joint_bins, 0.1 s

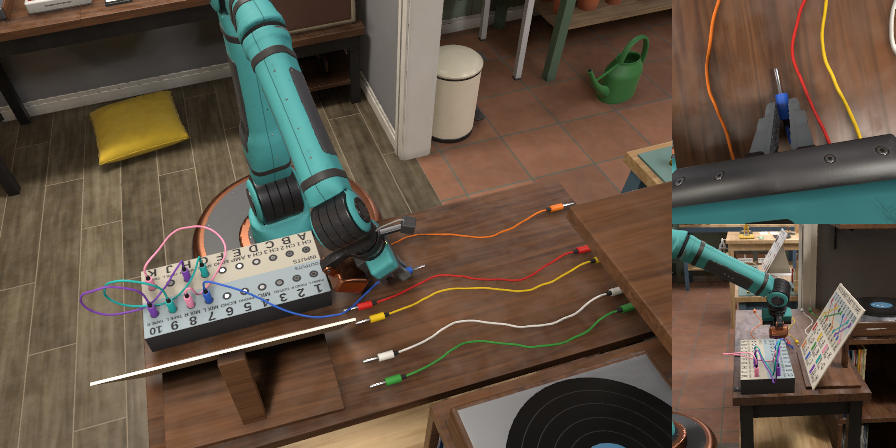R joints -26 -6 124 36 63 79, 462 326 826, -18 49 -85, 94 35 0, 13. Camera 1148 280 1726, -67 -7 -74, -5 100 -6

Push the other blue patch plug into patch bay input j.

128 126 120 117 139 128 0
